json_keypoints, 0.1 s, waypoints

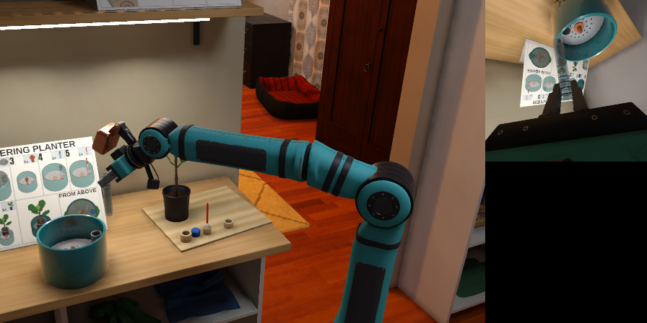R 698 241 1120, 69 25 -67, -35 94 0, 20. Camera -365 990 1779, 57 -71 -42, -77 -64 4
{"arm": {"points": [614.4, 210.8, 1200.7, 704.6, 222.6, 1119.9, 690.9, 259.7, 1119.7]}}

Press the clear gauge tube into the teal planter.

{"arm": {"points": [630.6, 244.3, 1176.2, 720.0, 257.8, 1096.0, 710.7, 286.2, 1095.9]}}
